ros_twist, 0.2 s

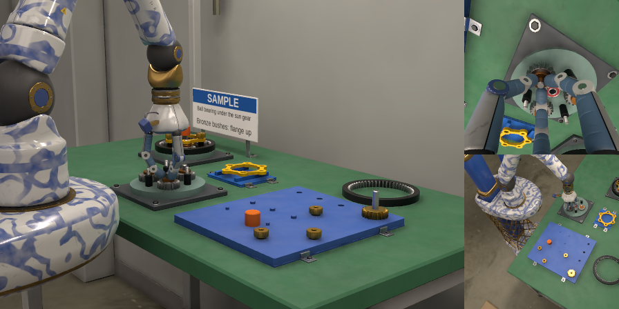R 422 117 881, 0 0 -100, 5 100 0, 12, tips 0 -14 147, 11 6 145, -13 7 147. Base. Camera -350 -1003 1223, 63 74 -22, 76 -65 0

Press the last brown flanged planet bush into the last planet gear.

twist: {linear: {x: 0.000, y: 0.000, z: -0.022}, angular: {x: 0.00, y: 0.00, z: 0.00}}
gripper: {position: 0.014}
thumb: {thumb_x: 0.000, thumb_y: 0.000, thumb_z: 0.000}
index: {index_x: 0.006, index_y: 0.004, index_z: 0.005}
middle: {middle_x: 0.000, middle_y: 0.000, middle_z: 0.000}
cmd_vel: {linear: {x: 0.000, y: 0.000}, angular: {z: 0.00}}
